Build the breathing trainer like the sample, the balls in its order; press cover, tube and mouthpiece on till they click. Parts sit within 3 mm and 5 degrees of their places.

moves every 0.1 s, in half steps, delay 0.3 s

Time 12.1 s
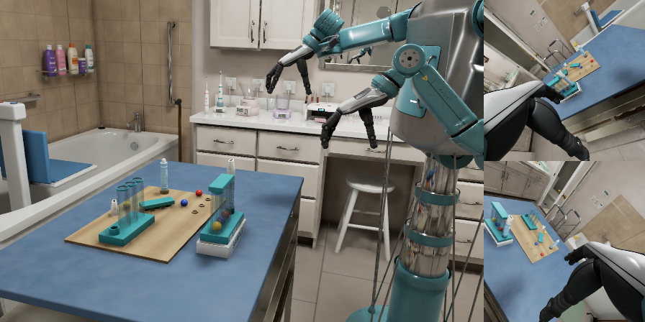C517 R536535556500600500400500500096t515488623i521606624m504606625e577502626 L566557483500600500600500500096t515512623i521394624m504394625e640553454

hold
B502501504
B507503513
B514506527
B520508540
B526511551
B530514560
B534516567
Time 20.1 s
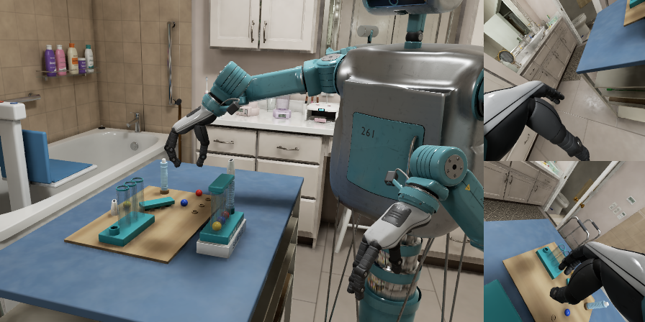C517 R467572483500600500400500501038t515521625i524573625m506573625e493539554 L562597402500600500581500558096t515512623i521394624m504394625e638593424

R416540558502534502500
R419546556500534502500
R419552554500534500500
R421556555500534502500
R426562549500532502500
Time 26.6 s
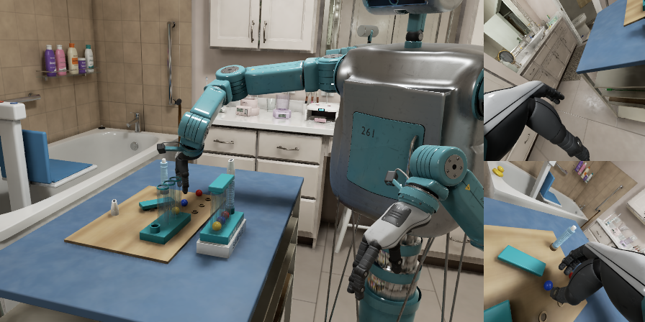C517 R460605522500600500476500597037t515521624i524573626m506573625e493532560 L562597402500600500581500558096t515512623i521394624m504394625e638593424

R500500500
hold
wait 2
R500512500t501506500i500494500m500495500
R502526500t501511500i500488500m500489500
R502530500t501503500i500498500m500499500
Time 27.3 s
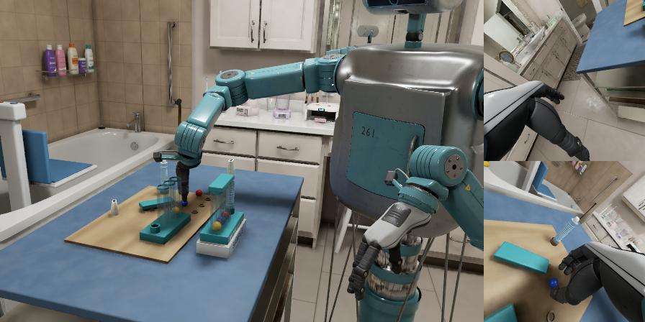C517 R460609522500600500482500598037t515521624i524573626m506573625e493536558 L562597402500600500581500558096t515512623i521394624m504394625e638593424

R500524500t500506499i500498499m500498499
R500512500t500502500i500496500m500496500
Ri500495500m500496500
Rt500502500i500495500m500496500
Rt500501500i500499500m500499500
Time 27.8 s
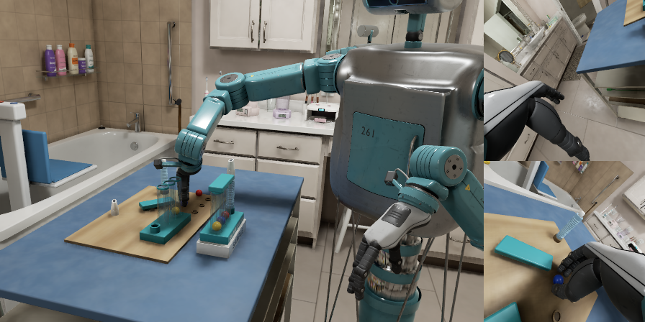C517 R461614522500600500482500598025t515528624i524567625m506568625e493538557 L562597402500600500581500558096t515512623i521394624m504394625e638593424

Rt500504499i500498499m500498499
Rt500503499
Rt500503499
Rm500499500
R500496500
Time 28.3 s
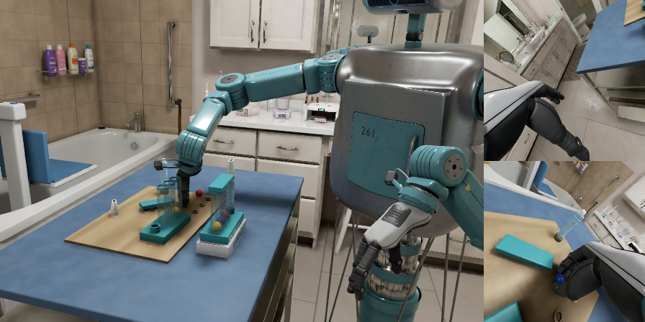C517 R461615522500600500482500598018t515530624i524562625m506563625e493538556 L562597402500600500581500558096t515512623i521394624m504394625e638593424

R500474498
R500448498
R500428500500490500500e497460522
R500418498500478500500
R498418484500468500500t500503500
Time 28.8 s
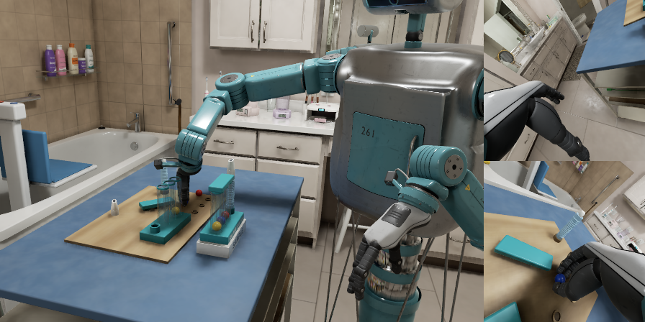C517 R461613522500600500482500598017t515531624i524562625m506563625e493538557 L562597402500600500581500558096t515512623i521394624m504394625e638593424

R495422469500462498500t500504500i499498500m500498500
R491430450500460498500t500504499m500498499
R489440438500460500500
R489450427500460500500t500505499i500497499m500497499
R489458424500462500500e492474456
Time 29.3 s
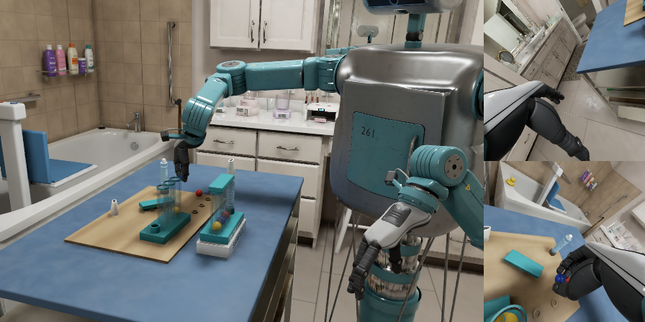C517 R460592519500600500461500592017t515531624i524562625m506563625e493528562 L562597402500600500581500558096t515512623i521394624m504394625e638593424

R490466422500462500500
R490476422500460500500
R490494430500460500500
R491510442500462500500
R495524467498472502500
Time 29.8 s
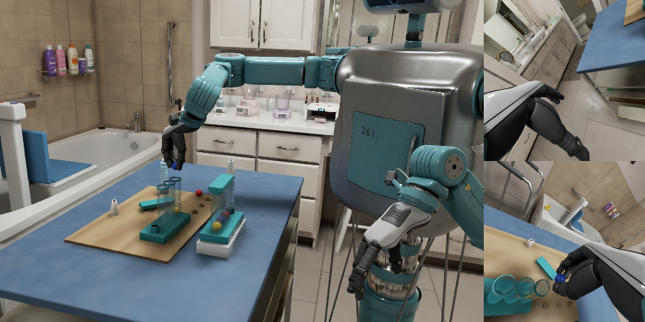C517 R458579500500600500431500573016t515531624i524561625m506562625e491521552 L562597402500600500581500558096t515512623i521394624m504394625e638593424

R498532488498484502500
R500522498
R500508500
hold
hold
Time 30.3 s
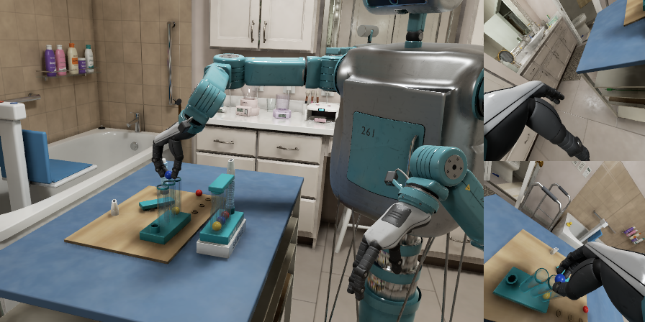C517 R456582488500600500414500550016t515531624i524561625m506562625e491523546 L562597402500600500581500558096t515512623i521394624m504394625e638593424

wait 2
R500502500t500503500i500499500m500499500
R500504500t499500500i500499500m500499500
Rt500499500i500501500m500501500
Rt500498500i500502500m500502500
Rt500498500i500503500m500503500
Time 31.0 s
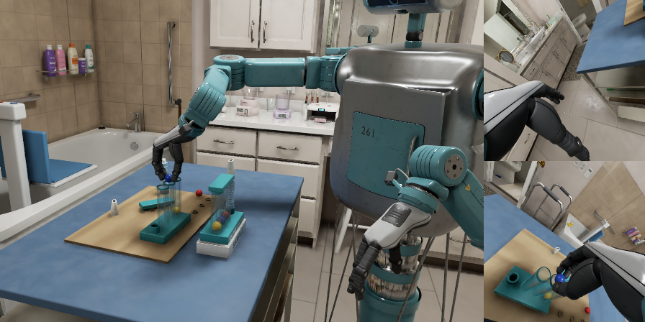C517 R456583488500600500413500550016t515531625i524562625m506563625e491523546 L562597402500600500581500558096t515512623i521394624m504394625e638593424

R502496502t500497500i500503500m500503500
R501478506t500492500i500509500m500508500
R504460515i500509500m500508500e500476516
R512466544e503478547
R519486574e509490576
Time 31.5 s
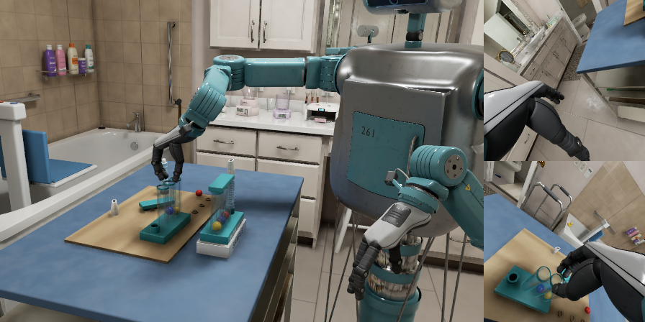C517 R456583488500600500413500550023t515527625i524565625m506566625e491523546 L562597402500600500581500558096t515512623i521394624m504394625e638593424

R522510594e516502593
R523528599e522510592
R524538597
R524544595
R524550593
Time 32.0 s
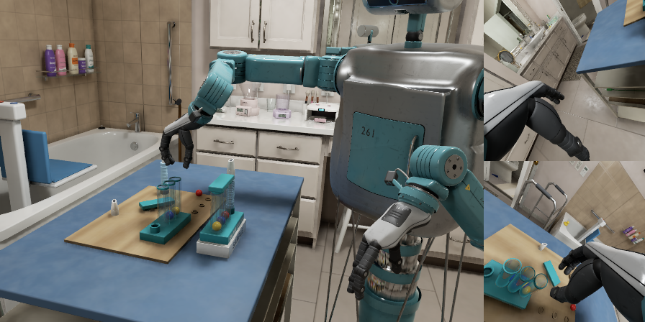C517 R460579505499600500413500550037t515521625i524573625m506573625e492520561 L562597402500600500581500558096t515512623i521394624m504394625e638593424

R523552588
R522558584
R520562580
R516564565
R513560548
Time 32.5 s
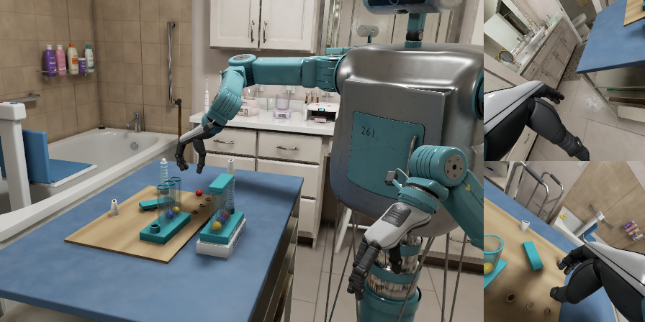C517 R466592529500600500413500550037t515521625i524573625m506573625e501524584 L562597402500600500581500558096t515512623i521394624m504394625e638593424

R506552527
R502540510
R502522502
R500508500
hold
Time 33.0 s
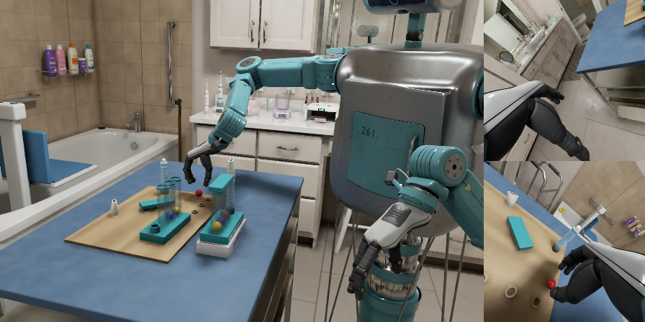C517 R469607542500600500413500550037t515521625i524573625m506573625e508527594 L562597402500600500581500558096t515512623i521394624m504394625e638593424

hold
R500512500t500505500i500497500m500497500
R500524500t500507500i500492500m500491500
R500528500i500489500m500488500
R500522500t500506500i500495500m500495500
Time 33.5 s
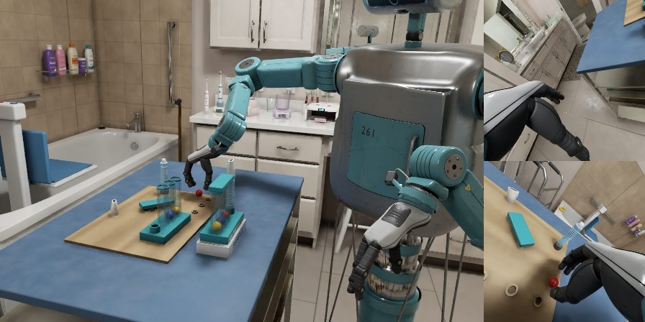C517 R469609542500600500413500550037t515521625i524573625m506573625e508528593 L562597402500600500581500558096t515512623i521394624m504394625e638593424

R500512500t500505500i500495500m500496500
R500504500t500503499i499499500m500498499
Rt501505498i499497499m500496499
Ri499497499
Rt500505499m500497499
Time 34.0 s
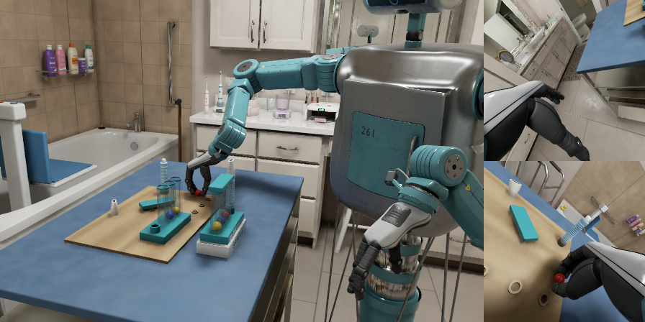C517 R469615542500600500413500550018t515530625i524563625m506563626e507530591 L562597402500600500581500558096t515512623i521394624m504394625e638593424

hold
hold
hold
R499476496
R498452490
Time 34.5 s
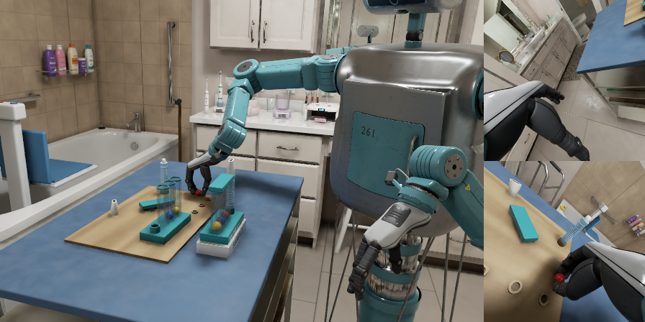C517 R469615542500600500413500550016t515531624i523562625m506562625e507530591 L562597402500600500581500558096t515512623i521394624m504394625e638593424

R492434472e493482493
R488430456e481478479
R483428437e470484459
R481432424
R478438416
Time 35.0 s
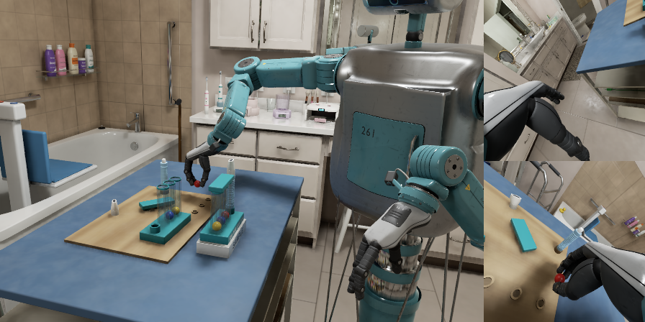C517 R468604539499600500413500550016t515531624i523562625m506562625e507528592 L562597402500600500581500558096t515512623i521394624m504394625e638593424

R475442413
R475448409
R476452407
R476458405
R474464405e477482410
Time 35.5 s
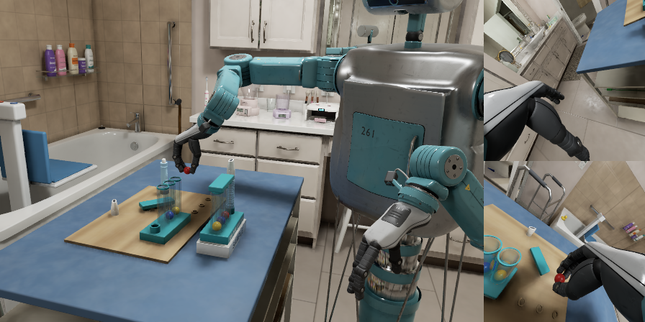C517 R463587517500600500413500550016t515531624i523562625m506562625e498524577 L562597402500600500581500558096t515512623i521394624m504394625e638593424

R474470403e482482402
R474480405
R478498416
R482518435
R490530462
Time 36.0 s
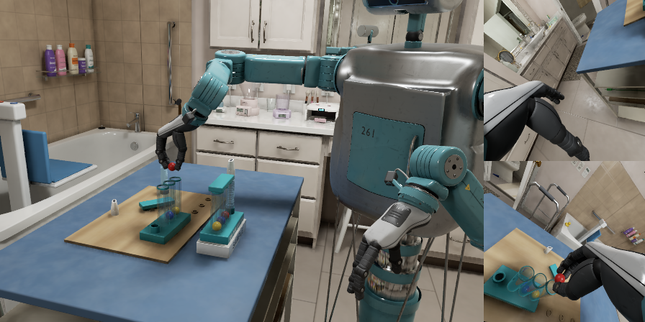C517 R457577492500600500413500550016t515531624i523562625m506562625e491520553 L562597402500600500581500558096t515512623i521394624m504394625e638593424

R496532485
R500522500
hold
R500502500
hold
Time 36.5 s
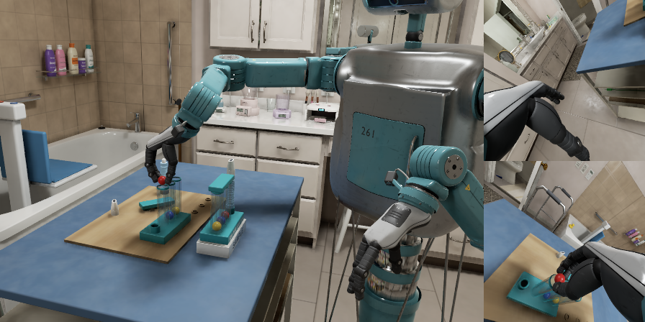C517 R454583480500600500413500550016t515531624i523562625m506562625e491523538 L562597402500600500581500558096t515512623i521394624m504394625e638593424

Rt499503499i500498500
R500502502t500501500i500499500m500499500
Rt500499500i500501500m500501500
Rt500499500i500502500m500502500
Rt500498500i500503500m500502500
Rt500497500i500503500m500503500
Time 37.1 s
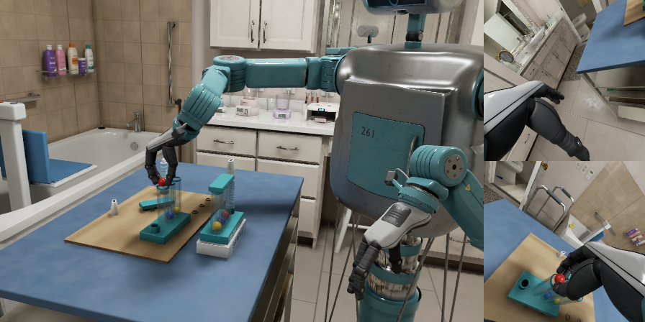C517 R454583480500600500413500550017t515530624i524562625m506562625e491523538 L562597402500600500581500558096t515512623i521394624m504394625e638593424

R500496502t500494500i500506500m500506500
R499478506500504500500t500489500i500511500m500511500
R496460516500510500500t501488500i500513500m500513500
R487460545500516500500e499476532
R476476575500520498500e499480548
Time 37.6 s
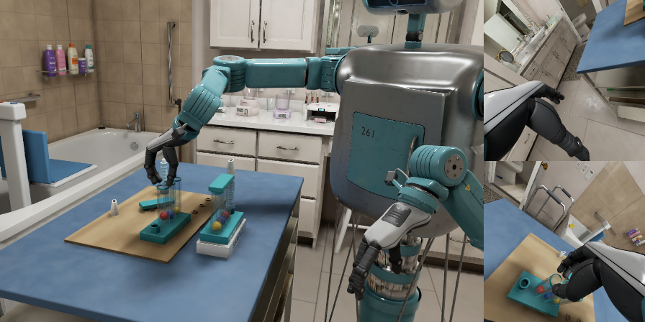C517 R453583480500600500413500550025t515527624i524566625m506566625e491523538 L562597402500600500581500558096t515512623i521394624m504394625e638593424

R469502594500524498500t500498500
R469524598500524500500
R471546595500524500500
R475562585500524500500
R479578570502522500500
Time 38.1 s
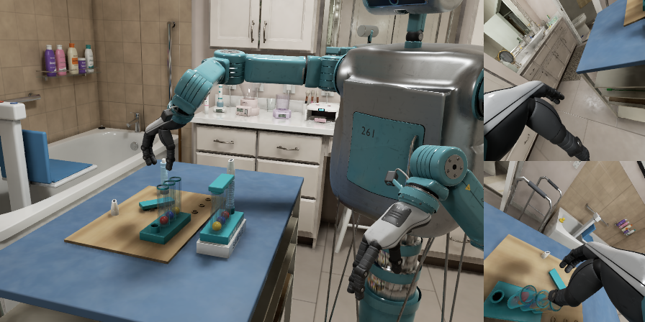C517 R449577495500600500422500563049t515515624i524579625m506579625e491520548 L562597402500600500581500558096t515512623i521394624m504394625e638593424

R484588554502522500500e503534507
R489588535500524500500e501534490
R493580519500524502500e501534478
R499564508500518502500
R502546502500510500500
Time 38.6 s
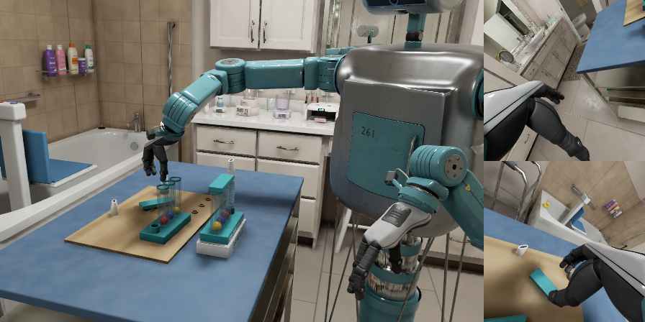C517 R442594515501600500437500578050t515514624i524579625m506579625e492527558 L562597402500600500581500558096t515512623i521394624m504394625e638593424

R500524500500506500500
hold
hold
hold
hold
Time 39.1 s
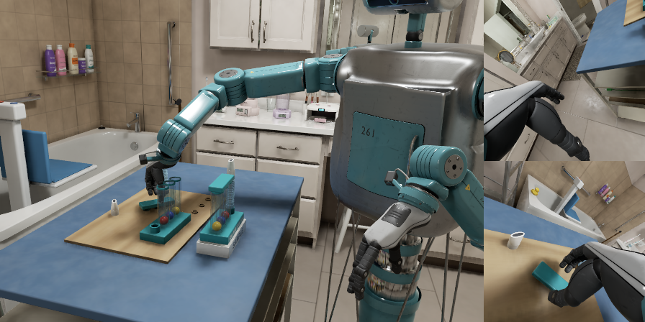C517 R442609518500600500449500586050t515514624i524579625m506579625e492534553 L562597402500600500581500558096t515512623i521394624m504394625e638593424

R500510500500496500500t500503500i500497500m500497500
R500518502t500509500i500492500m500492500
R500520502500496500500t500512500i500488500m500488500
R500516500t500501500i500498500m500498500
R500512500t500508498i500496499m500496498
Rt501519495i499492498m500492497
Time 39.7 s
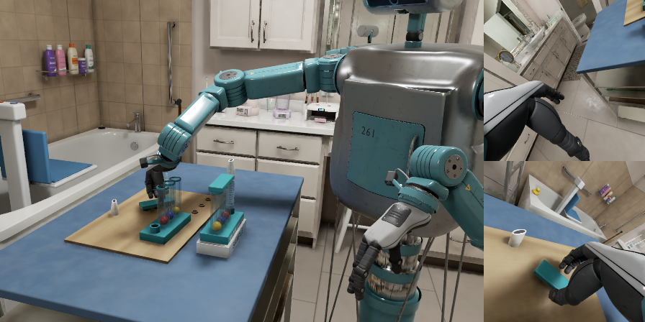C517 R442612518500600500447500585040t515519625i524574625m506574625e492535553 L562597402500600500581500558096t515512623i521394624m504394625e638593424

Rt503530490i498485496m499485495
Rt503528490i498485496
Rt503528490m499485495
Ri499485496
hold
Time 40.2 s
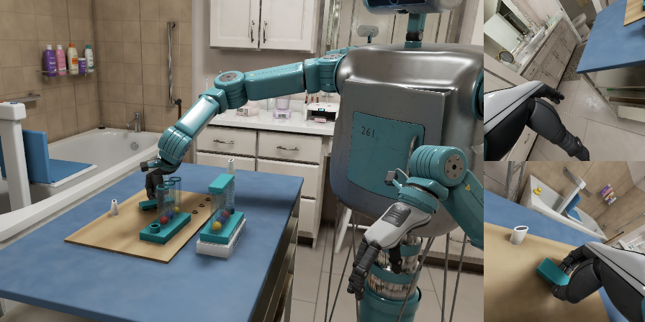C517 R441614518500600500447500585028t515526623i523570625m506569624e493537552 L562597402500600500581500558096t515512623i521394624m504394625e638593424

hold
R500476498500492500500
R503450496500482500500
R505430493500476500500
R508418485500472500500e499456532
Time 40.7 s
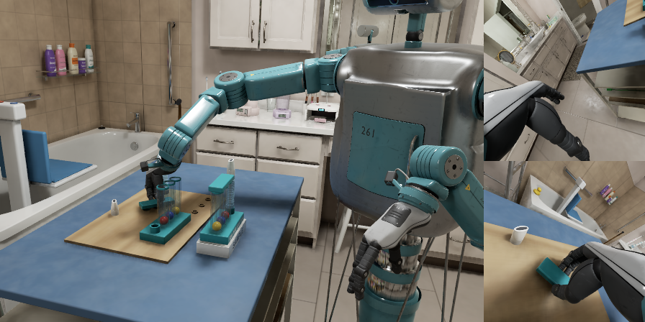C517 R442613518500600500446500584028t515526624i524569625m506569625e493536552 L562597402500600500581500558096t515512623i521394624m504394625e638593424

R512410472500468500500e498452524
R518410458500468498500
R525418445500468498500
R530428436500470500500
R535440426500470500500
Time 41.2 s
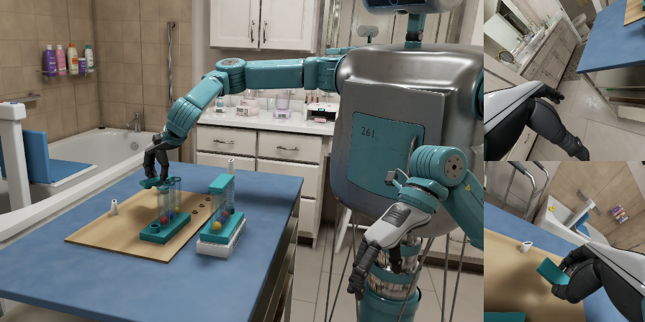C517 R444593513500600500427500568028t515526624i524569625m506569625e492527560 L562597402500600500581500558096t515512623i521394624m504394625e638593424

R538454421500468500500
R535476426500468498500e495484465
R530498438500470500500e496490471
R520518461500478500500
R509528483500484500500
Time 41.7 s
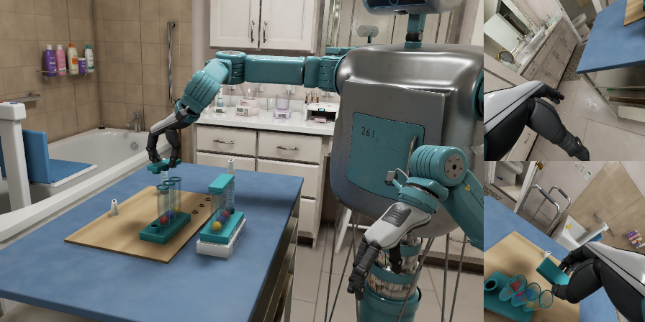C517 R453576495500600500410500544028t515526624i524569625m506569625e491520556 L562597402500600500581500558096t515512623i521394624m504394625e638593424

R501520496
hold
hold
hold
R500506502502500500500
